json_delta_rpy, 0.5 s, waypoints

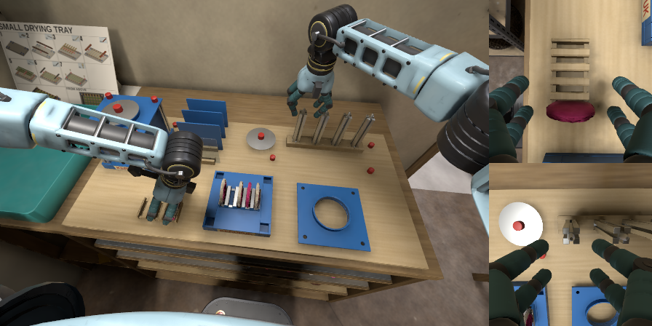R 633 -100 1051, 14 0 -99, 1 -100 0, 43, tips 19 -30 131, 19 30 131, -19 30 131, -19 -30 131. L 354 243 948, -1 42 -91, 100 2 0, 85, tips 19 51 131, 19 -51 131, -19 -51 131, -19 51 131. Base. Head 7 54. Camera 127 10 1464, 58 7 -81, 13 -99 0

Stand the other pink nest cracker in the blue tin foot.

{"right": {"position": {"x": 0.3, "y": 0.0, "z": -0.2}, "thumb": {"thumb_x": 0.0, "thumb_y": -0.7, "thumb_z": 0.4}, "index": {"index_x": 0.0, "index_y": 0.3, "index_z": 0.3}, "middle": {"middle_x": 0.0, "middle_y": 0.3, "middle_z": 0.3}, "ring": {"ring_x": 0.0, "ring_y": -0.3, "ring_z": 0.3}}, "left": {"position": {"x": 0.7, "y": -0.6, "z": -25.7}, "rotation": {"roll": -0.1, "pitch": 0.2, "yaw": 0.2}, "grip": 0.77, "thumb": {"thumb_x": 0.0, "thumb_y": 0.0, "thumb_z": -0.1}, "index": {"index_x": 0.0, "index_y": -0.4, "index_z": -0.1}, "middle": {"middle_x": 0.0, "middle_y": -0.4, "middle_z": -0.1}, "ring": {"ring_x": 0.0, "ring_y": 0.4, "ring_z": -0.1}}, "base": {"forward": 0.0, "left": -0.1, "turn_left": 0.0}}
